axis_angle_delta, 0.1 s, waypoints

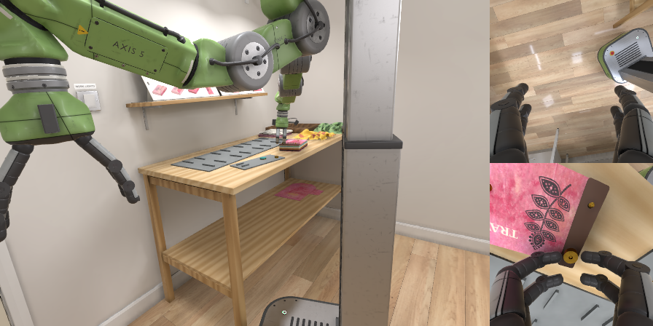R 244 -687 40, 10 2 -99, -19 98 0, 25, tips 19 -20 131, 18 21 130, -18 20 131, -18 -20 130. L 291 509 195, 0 0 -100, -56 -83 0, 126, tips 18 74 147, 18 -74 147, -18 -74 147, -18 74 147. Base. Camera -43 743 324, 32 -91 -25, -95 -31 -7

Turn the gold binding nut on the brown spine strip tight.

right position: -0.1 0.6 -0.2; rotation: 0.01 -0.02 1.00 20.2; gripper: 2.5; thumb: 0.0 -0.1 0.0; index: 0.0 0.0 0.0; middle: 0.0 0.1 0.0; ring: 0.0 -0.1 0.1
left position: 0.0 0.0 0.0; rotation: -0.42 -0.46 0.78 0.2
base: 0.0 0.1 0.0
